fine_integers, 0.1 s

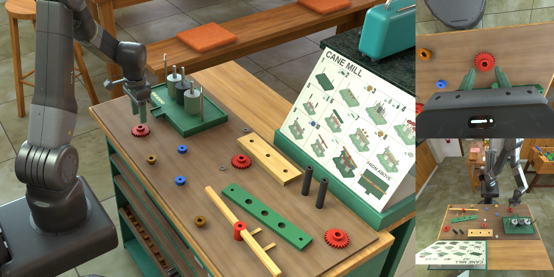R 418 230 83, 0 0 -100, 0 100 0, 46. Base. Camera -90 -961 1019, 43 65 -63, 84 -54 1
41768,22964,8297,15,31377,-52,4580,0,0,0

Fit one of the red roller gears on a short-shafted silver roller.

41665,23020,7896,13,31394,-15,4580,0,9,3
